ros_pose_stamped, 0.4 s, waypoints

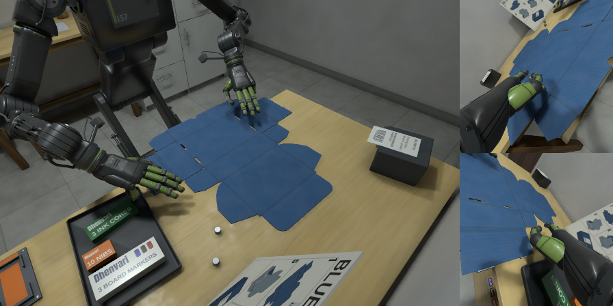R 496 -285 795, 12 7 -99, 74 66 13, 46, tips 53 87 74, 27 143 96, 4 153 101, -18 145 97, -18 39 54. L 399 156 791, 15 0 -99, -88 46 -13, 46, tips 52 -88 75, 27 -144 96, 4 -153 102, -18 -146 96, -18 -39 54. Base. Camera 965 -392 1327, -55 47 -70, 68 73 -5
right_pose: {position: {x: 0.4958, y: -0.2847, z: 0.7954}, orientation: {x: 0.410, y: 0.910, z: 0.057, w: 0.038}}
right_gripper: {position: 0.0461}
right_thumb: {thumb_x: 0.0526, thumb_y: 0.0873, thumb_z: 0.0743}
right_index: {index_x: 0.0266, index_y: 0.1434, index_z: 0.0964}
right_middle: {middle_x: 0.0042, middle_y: 0.1534, middle_z: 0.1013}
right_ring: {ring_x: -0.0179, ring_y: 0.1449, ring_z: 0.0971}
right_little: {little_x: -0.0179, little_y: 0.0393, little_z: 0.0544}
left_pose: {position: {x: 0.3992, y: 0.1565, z: 0.7913}, orientation: {x: -0.519, y: 0.851, z: -0.039, w: 0.065}}
left_gripper: {position: 0.0461}
left_thumb: {thumb_x: 0.0523, thumb_y: -0.0877, thumb_z: 0.0751}
left_index: {index_x: 0.0266, index_y: -0.1444, index_z: 0.0961}
left_middle: {middle_x: 0.0045, middle_y: -0.1532, middle_z: 0.1023}
left_ring: {ring_x: -0.0175, ring_y: -0.1461, ring_z: 0.0964}
left_little: {little_x: -0.0179, little_y: -0.0393, little_z: 0.0545}
base: {forward: 0.0000, left: 0.0000, turn_left: 0.000}

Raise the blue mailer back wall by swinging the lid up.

right_pose: {position: {x: 0.5672, y: -0.2863, z: 0.7746}, orientation: {x: 0.311, y: 0.938, z: 0.123, w: 0.090}}
right_gripper: {position: 0.0465}
right_thumb: {thumb_x: 0.0516, thumb_y: 0.0872, thumb_z: 0.0758}
right_index: {index_x: 0.0272, index_y: 0.1439, index_z: 0.0962}
right_middle: {middle_x: 0.0036, middle_y: 0.1534, middle_z: 0.1013}
right_little: {little_x: -0.0180, little_y: 0.0393, little_z: 0.0544}
left_pose: {position: {x: 0.3929, y: 0.1094, z: 0.7614}, orientation: {x: -0.504, y: 0.849, z: -0.100, w: 0.122}}
left_gripper: {position: 0.0474}
left_thumb: {thumb_x: 0.0513, thumb_y: -0.0867, thumb_z: 0.0762}
left_index: {index_x: 0.0270, index_y: -0.1454, index_z: 0.0938}
left_middle: {middle_x: 0.0045, middle_y: -0.1531, middle_z: 0.1025}
left_ring: {ring_x: -0.0179, ring_y: -0.1475, ring_z: 0.0937}
left_little: {little_x: -0.0180, little_y: -0.0393, little_z: 0.0545}
base: {forward: -0.0001, left: 0.0002, turn_left: 0.000}
